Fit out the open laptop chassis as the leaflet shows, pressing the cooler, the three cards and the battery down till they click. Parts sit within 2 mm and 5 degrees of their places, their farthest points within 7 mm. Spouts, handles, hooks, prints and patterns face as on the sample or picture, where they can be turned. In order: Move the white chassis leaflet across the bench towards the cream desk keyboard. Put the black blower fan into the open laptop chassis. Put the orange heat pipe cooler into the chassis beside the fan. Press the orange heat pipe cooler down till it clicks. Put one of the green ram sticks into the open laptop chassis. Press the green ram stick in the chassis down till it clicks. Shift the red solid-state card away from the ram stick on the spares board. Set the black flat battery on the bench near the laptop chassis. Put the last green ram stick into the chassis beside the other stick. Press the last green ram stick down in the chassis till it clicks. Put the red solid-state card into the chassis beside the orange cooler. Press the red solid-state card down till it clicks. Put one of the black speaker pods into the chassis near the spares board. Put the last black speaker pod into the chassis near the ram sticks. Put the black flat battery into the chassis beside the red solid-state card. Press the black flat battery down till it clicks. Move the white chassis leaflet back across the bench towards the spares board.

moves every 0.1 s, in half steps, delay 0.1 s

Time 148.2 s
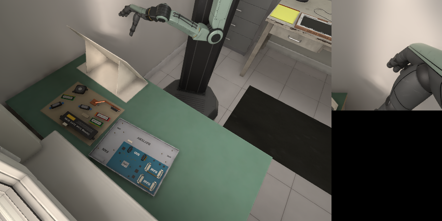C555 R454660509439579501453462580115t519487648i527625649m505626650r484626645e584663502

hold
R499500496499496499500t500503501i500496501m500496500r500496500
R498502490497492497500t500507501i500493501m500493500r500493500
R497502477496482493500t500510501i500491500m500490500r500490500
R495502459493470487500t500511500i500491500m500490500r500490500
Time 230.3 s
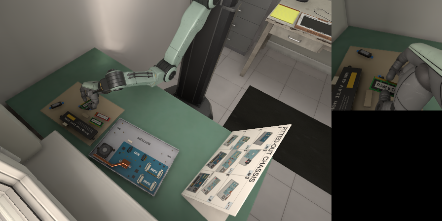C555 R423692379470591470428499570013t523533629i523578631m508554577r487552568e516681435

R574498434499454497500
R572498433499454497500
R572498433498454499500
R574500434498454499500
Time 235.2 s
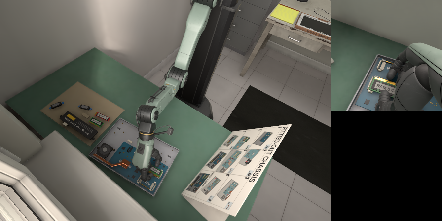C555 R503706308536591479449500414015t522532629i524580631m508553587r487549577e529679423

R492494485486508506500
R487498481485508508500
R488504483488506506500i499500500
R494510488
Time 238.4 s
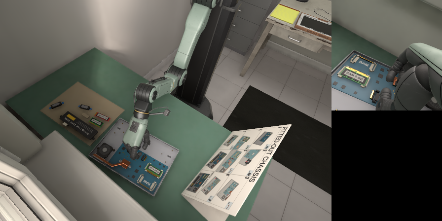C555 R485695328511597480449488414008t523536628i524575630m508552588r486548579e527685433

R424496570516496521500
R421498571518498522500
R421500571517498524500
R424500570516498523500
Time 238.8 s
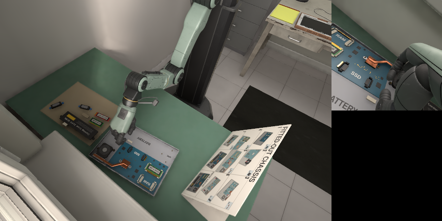C555 R466694345494600492453490412011t522535629i523578630m508552589r487548580e523685437

R424502570516498523500
R424504570516498523500
R426506571516498523500
R430510566516498523500
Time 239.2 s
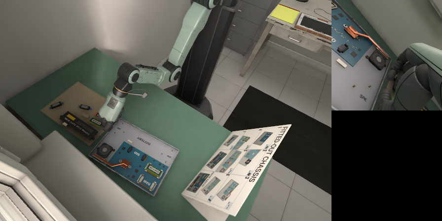C555 R449695361477597503456493410011t522535629i523578630m508552589r487548580e520686443

R436514560514500522500
R450516545511500519500
R465520532509500513500
R480518519505500507500
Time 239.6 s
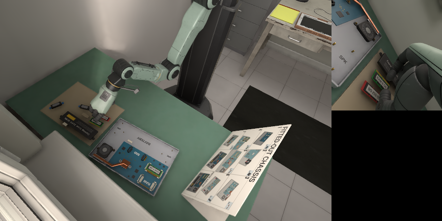C555 R435698373463592512458495410011t522535629i523578630m508552589r487548580e520688447

R492512507502500505500
R499506502501500503500
hold
hold
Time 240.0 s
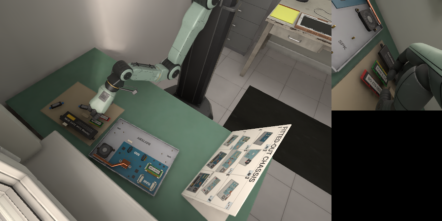C555 R433700375460591514458495409011t522535629i523578630m508552589r487548580e520689448

R503508499
R503516499499502502500
R503524499
R503526499
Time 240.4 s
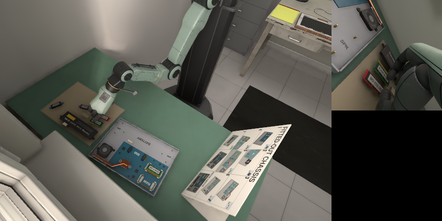C555 R433703375460591514457495410011t522535629i523578630m508552589r487548580e522689449

R500522500
R500514500
hold
hold
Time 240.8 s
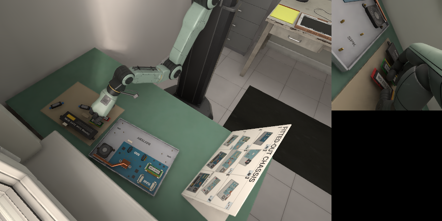C555 R434707375460590514457495410011t522535629i523578630m508552589r487548580e523690450

hold
Rt500503500i501497500
Rt500505500i501495500
hold
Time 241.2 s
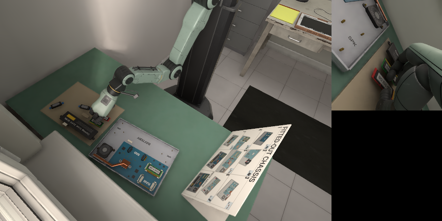C555 R434707375460590514457495410007t522538629i524575631m508552589r487548580e523690450

Ri500495500
Rt500498499i500499499
R500502500t500500498i500497498m500500498r500500498
Rt501504497i501496497m500500496r500500496
hold
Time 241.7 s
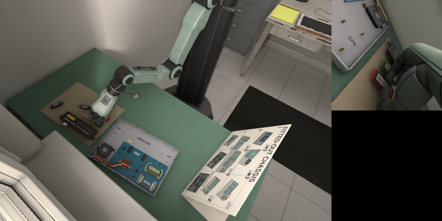C555 R434707375460590514457495410006t522537628i524573630m508552588r487549579e523690450

R500496500t501506498i501495498m500500496r500500496
R500490500m500500496r500500497
R500482500m500500496r500500497
R500476500i501494498m500500496r500501497
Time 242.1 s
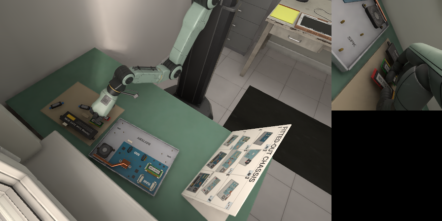C555 R434705375460590514457495410006t522538628i524573630m508553583r487549574e523690449

R500476500
R500480500m500500496r500501497
R500486500
Rm500501497r500501497
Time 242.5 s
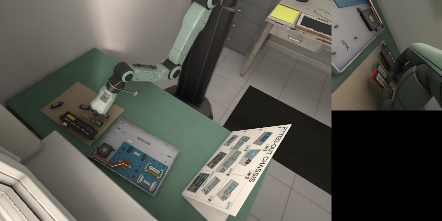C555 R434701375460590514457494410006t522538628i524573631m508553578r487550570e521689448

hold
hold
R499498502500494500500r500501499
R498494504500488500500
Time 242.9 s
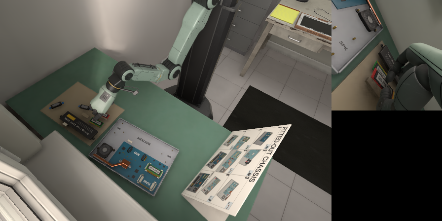C555 R434700375460590513458495409006t522538628i524573631m508554576r487551568e521689448

R497492512501478498500
R494490522500468500500
R491492529498460499500
R489496537498452499500
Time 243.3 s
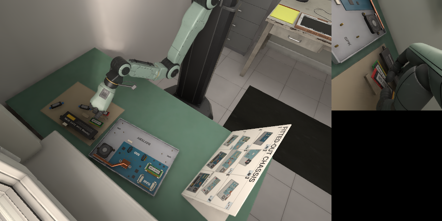C555 R433698378457590505477495403006t522538628i524573631m508554576r487551567e518689452

R487500540498446499500
R488504543499442497500
R489512541499442497500
R489518537499442497500
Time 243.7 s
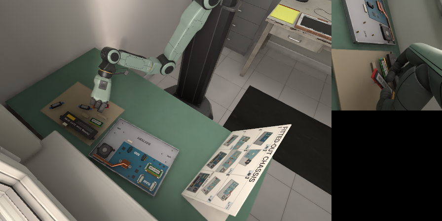C555 R431699385459590489513494401006t522538628i524573631m508554576r487551567e512688457

R491522527499444497500
R495524515499450497500
R497522507501460498500
R499516502501470498500
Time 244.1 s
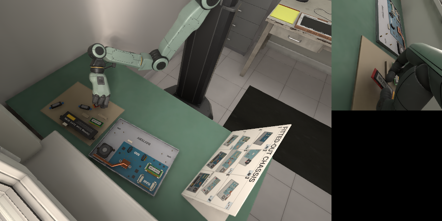C555 R429704391469591471556493417006t522538628i524573631m508554576r487551567e500681459

R500512500501480498500
R500510500500490500500
R500508500
R502508501
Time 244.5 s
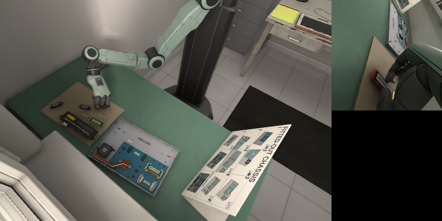C555 R429707391473591467566492426006t522538628i524573631m508554576r487551567e498680458

R500508500
hold
R500502500
hold
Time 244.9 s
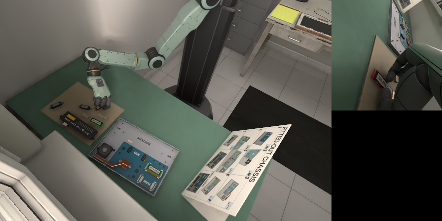C555 R429708391473591467566492425006t522538628i524573631m508554576r487551567e498680458

hold
hold
Rt500503499i500497498
Rt499500500i500499500
Rt500499500i500501500
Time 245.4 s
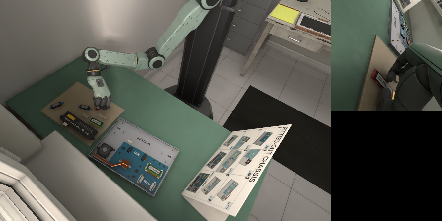C555 R429708391473591467566493425006t522537628i524573631m508554576r487551567e498680458

hold
Rt501498500i500504500m500500502r500499502
Rt500497500i499505500m500499507r500498506
Rt500498501r500497508
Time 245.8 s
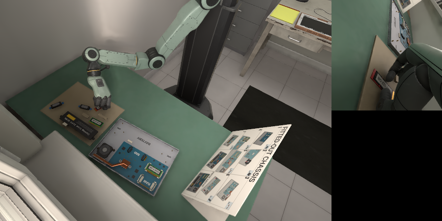C555 R429708391473591467566493425010t523536628i524576631m508553579r487550570e498680458

Ri500501500m500500507r500498508
R500494500m500500507r500499506
R500486500
R500478500
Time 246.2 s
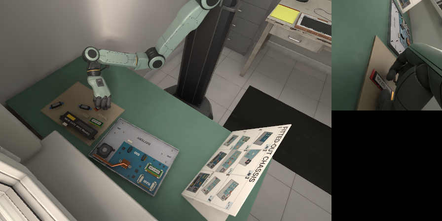C555 R429707391473591467566493425011t522535629i524578631m508552588r487548579e498680458

R500474500m500500501
R500476500m500500501r500500501
R500484500
R500492500
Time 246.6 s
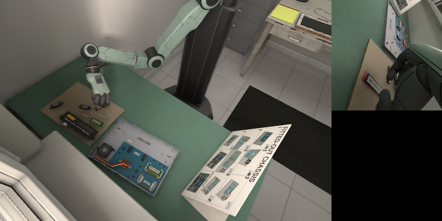C555 R429702391473591467566493425011t522535629i524578631m508552589r487548580e497679458

hold
hold
hold
R499496497504504497500t500497500i499503500
R497492496505510494500t500493501i499507499
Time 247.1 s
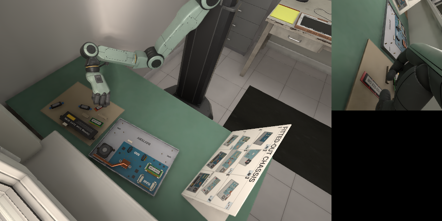C555 R429701391474591469565493424012t522534629i523578631m508552589r487548580e496678457

R492486489509518491500t500491501i499510499
R485484480511528486500t499491501i498510502
R480486468515538478500t498492503i498508504
R473490458515546474500t499495503i499505504
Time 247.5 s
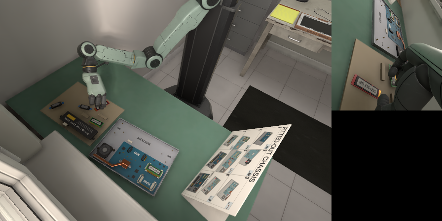C555 R426699387480596482547493412029t521523631i521591633m508552589r487548580e493675453

R469492454514548471500
R467496453511550468500t500499501
R465496452508552466500
R465498452505552467500
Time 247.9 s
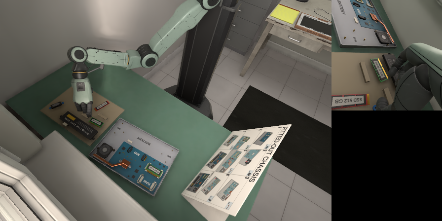C555 R420698377501600495508495400033t521520633i521593635m508552589r487548580e486665446

R465500452500552467500
R467502453496552467500
R468504456493550468500
R471506459492546471500
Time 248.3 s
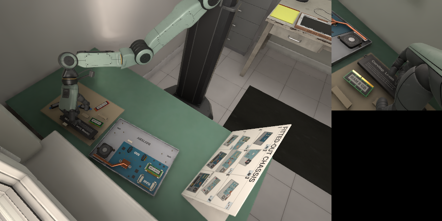C555 R414698366525596489468498405033t521520633i521593635m508552589r487548580e480655441

R477506469491538478500
R484508477492528485500
R491508487494518490500
R496506494495510496500
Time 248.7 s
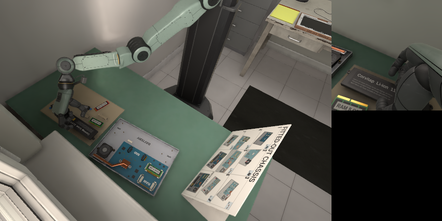C555 R410699360535591478448499415033t521520633i521593635m508552589r487548580e479653440

R498504499
hold
hold
R500508500
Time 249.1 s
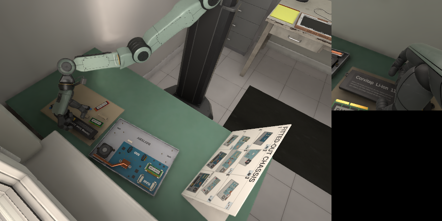C555 R410700360535591476447499415033t521520633i521593635m508552589r487548580e479653441

R501516498
R501522498
R500524500
R500518500
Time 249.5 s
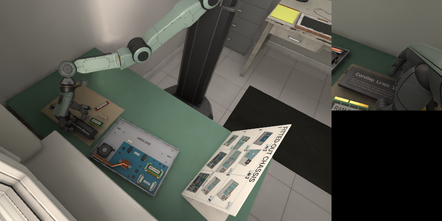C555 R410704360535591476447498415033t521520633i521593635m508552589r487548580e479653441

R500512500
R502506501
hold
R500500500500502500500
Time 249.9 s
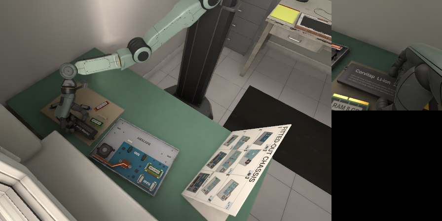C555 R410706360535591476447498415033t521520633i521593635m508552589r487548580e479654441

hold
R500500500
Rt501502496i501498497
Rt501505495i501495495
Ri501495496
Rt500502501i500498500
Rt499502502i500497501m500500498r500501498
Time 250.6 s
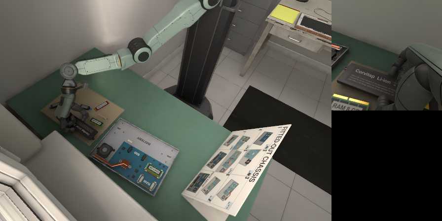C555 R410706360535591476446498416029t522523630i522590631m508552589r487548580e479654441

Rt499502500i500497500m500500497r500501497
Rt500503499m500500497
R500498500m500500498r500500498
R500492500
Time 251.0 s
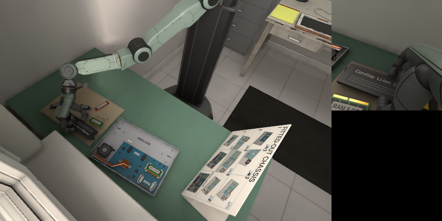C555 R410706360535591476446498416029t522523630i522589631m508553586r487549577e479654441

R500482500m500500499r500500499
R500474500i500496499m500500499r500500499
R500472500t500504499m500500498r500500498
R500476500t500505499i501495499
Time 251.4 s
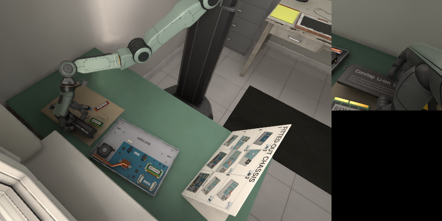C555 R410702360535591476446498416028t522523630i522589632m508553585r487549576e479654441

R500486500m500500498
Rt501506499i501494498r500501499
Rt501507499
Rt501508498i501493498m500500499r500501498
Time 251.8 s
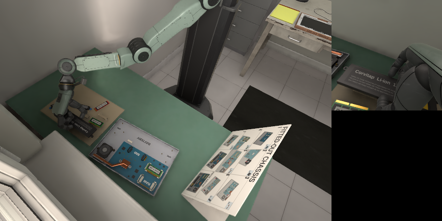C555 R410700360535591476446498416028t522523631i522589632m508553583r487550574e479654441

R502496501i501492498m500500498
R506492501t500509497i501492497
R512488503i501491497r500500499
R530484508499502502500
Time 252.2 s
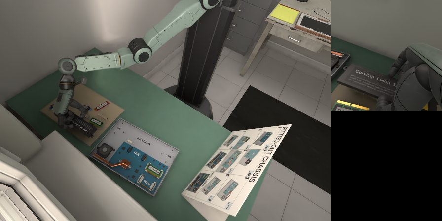C555 R411698360535591476446498416028t522524631i522589632m508553581r487550572e480656441

R548484512t501511497i502490496m500501499r500500499
R562488514500504500500
R568490515500504500500t501512497i502488496m500500498r500500499
R576494517500504500500
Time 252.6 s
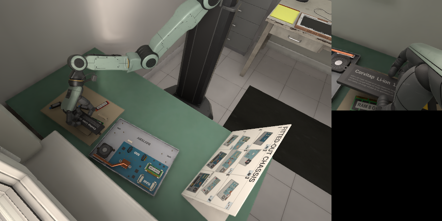C555 R424696363532591474443497418029t522523631i522589632m508553580r487550571e492670445

R582496519502504501500t501513496i502487496m500500498r500501498
R588498520503504499500
R596498522501504498500t501515495i502486495
R601500522500504500500
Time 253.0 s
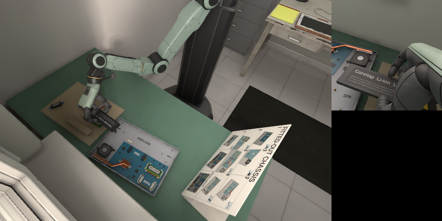C555 R440695367530592474440497420028t522523631i522589632m508553578r487551569e503680449

R601502524500504500500t501516495m500501498r500500499
R601504524501504498500
R601506524503504499500
R601508522502504501500
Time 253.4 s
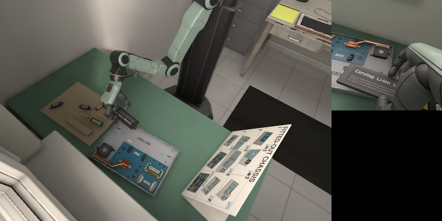C555 R466696373528592472436496423029t522524631i522589632m508554576r487551568e524693457

R597514520500504500500
R590520521501504498500
R575526519501504498500
R558532513500504500500
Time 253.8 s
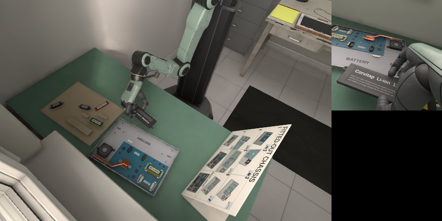C555 R485700378526592471433496426029t522524631i522589632m508554576r487551568e541698467

R534532508
R518526504500502500500
R506518501
R502514501
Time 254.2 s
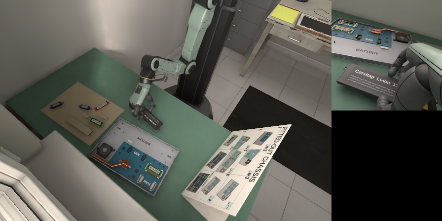C555 R491706379525592471432495427029t522524631i522589632m508554576r487551568e547699472

R500510500
R500508500
R500506500
hold
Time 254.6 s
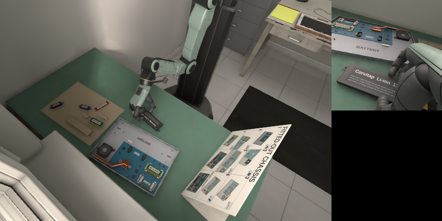C555 R491708379525592471432496427029t522524631i522589632m508554576r487551568e548700473

hold
R500500500t501514496i501487496r500501499
Rt501507498i501494498
Rt500500501i500500501r500499500
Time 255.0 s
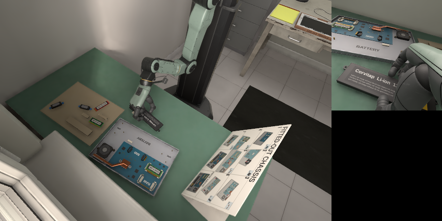C555 R491708379525592471432496427029t522524631i522589632m508554576r487552567e548700473

Rt499499501i500501501r500499501
Rt498499501i500501502
Rt499498503i499502503m500500501r500500501
Rt499497503m500499506r500498506
R500494500i499502501m500498509r500499506
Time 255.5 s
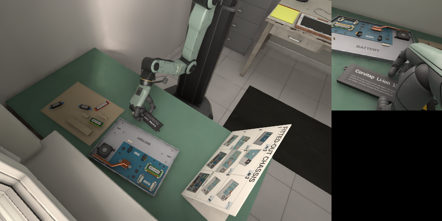C555 R491708379525592471432496427032t521522633i521591635m508554577r487551569e548700473

R502486501m500498509r500499507
R500478500t500499500m500500507r500499506
R500472500
R500476500
